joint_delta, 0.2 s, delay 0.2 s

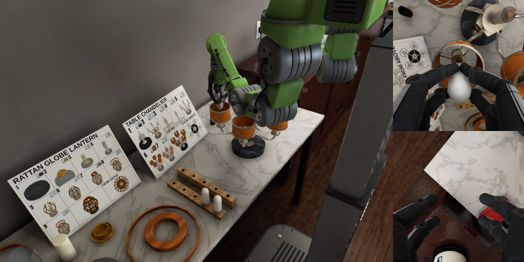R joints 55 -8 89 34 116 153 16, 335 -560 346, -1 1 -100, 70 71 0, 60, tips 19 -38 147, 18 38 147, -18 38 146, -18 -38 147. L joints -32 15 42 60 111 159 135, 495 -70 292, -2 -1 -100, -99 13 1, 0, tips 19 8 145, 18 -7 146, -18 -8 145, -18 8 146. Torso joints 839. Base. Camera -182 807 923, 56 -59 -58, -76 -65 -8

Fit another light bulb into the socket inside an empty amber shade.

R500499501500500501499501i500500500m500500500r500500500 L502508462504559437555500t500494497i500512494m500510495r500488494 B500500500
